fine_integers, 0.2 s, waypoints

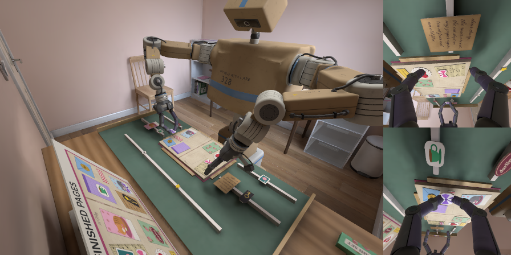R 373 -156 63, -1 42 -91, -100 -6 -1, 15, tips 0 -15 146, 0 16 147. L 394 158 66, -2 -43 -90, 100 -4 0, 94, tips 0 55 146, 0 -55 147. Base. Camera 798 448 524, -58 -63 -52, -74 67 2
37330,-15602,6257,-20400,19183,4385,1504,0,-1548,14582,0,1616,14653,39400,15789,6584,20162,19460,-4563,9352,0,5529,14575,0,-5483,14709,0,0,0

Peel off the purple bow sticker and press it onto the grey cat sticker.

32204,-13943,5933,-20700,19000,4537,48,0,-1393,14519,0,1329,14554,40217,20116,6148,20033,19624,-4492,9425,0,5528,14571,0,-5517,14705,-5,-1,0
